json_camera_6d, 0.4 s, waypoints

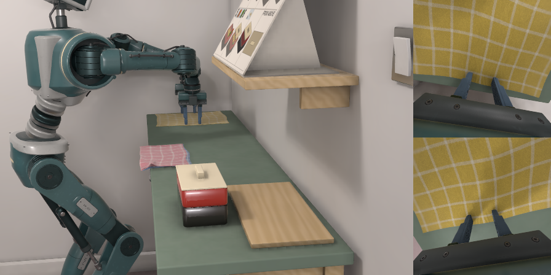R -56 -67 2188, 1 95 31, 99 -5 10, 44. L -81 -120 2402, 3 98 18, -99 5 -10, 43. Base. Camera 1281, -2 -97 -24
{"right": {"position": [-0.056, -0.067, 2.188], "rotation": [-0.109, -0.310, 0.944, 0.994, -0.048, 0.099], "gripper": 0.044}, "left": {"position": [-0.081, -0.120, 2.402], "rotation": [0.103, 0.175, -0.979, -0.994, 0.048, -0.096], "gripper": 0.043}, "base": [0.000, 0.000, 0.000]}

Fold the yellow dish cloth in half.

{"right": {"position": [-0.056, -0.066, 2.189], "rotation": [-0.109, -0.310, 0.944, 0.994, -0.047, 0.099], "gripper": 0.044}, "left": {"position": [-0.081, -0.119, 2.403], "rotation": [0.103, 0.173, -0.980, -0.994, 0.045, -0.097], "gripper": 0.046}, "base": [0.000, 0.000, 0.000]}
